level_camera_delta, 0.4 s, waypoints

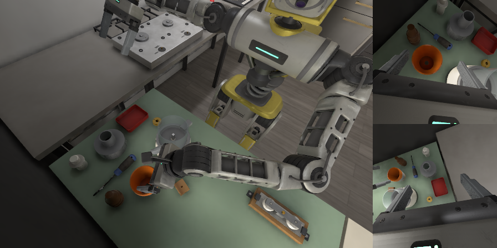R -206 308 499, -42 80 -43, -72 0 70, 110. L -86 520 169, -63 76 14, 21 -1 98, 110. Base. Camera 696, 5 83 55, 100 -6 0

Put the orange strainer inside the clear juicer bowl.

R500500500 L495537484500507503500 B500500500
